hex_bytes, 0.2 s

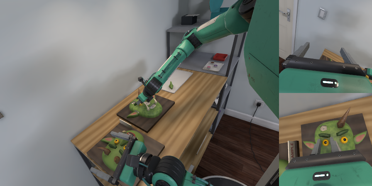R -70 597 759, -46 80 39, 65 0 76, 31. L -160 403 275, -89 7 44, 42 -23 88, 110. Base. Camera 688, -7 57 82, 99 13 0

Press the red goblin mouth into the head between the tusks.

8D68C57787B57BB854B90800800800800800800000800800800
